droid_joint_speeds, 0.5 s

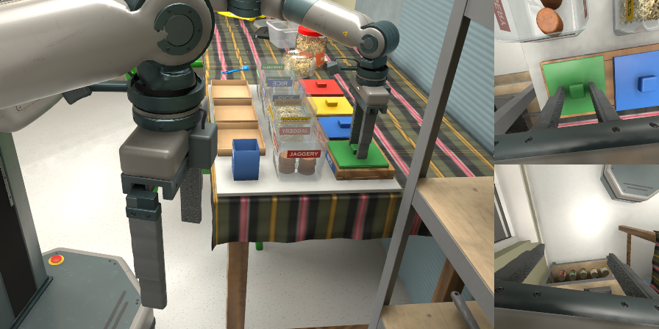R joints 117 65 -103 103 -77 99 -143, 548 -442 244, 0 0 -100, 0 100 0, 128. L joints 93 16 -104 49 -79 81 -133, 798 183 66, 1 0 -100, -27 96 0, 50. Torso joints 596. Base. Camera 682 -825 607, -12 84 -52, 98 17 4

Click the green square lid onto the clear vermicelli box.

[0.00, 0.00, 0.00, 0.00, 0.00, 0.00, 0.00, 0.00, 0.00, -0.01, 0.00, -0.03, 0.00, 0.01, -0.01, 0.65, 0.000, 0.000, 0.000, 0.000]
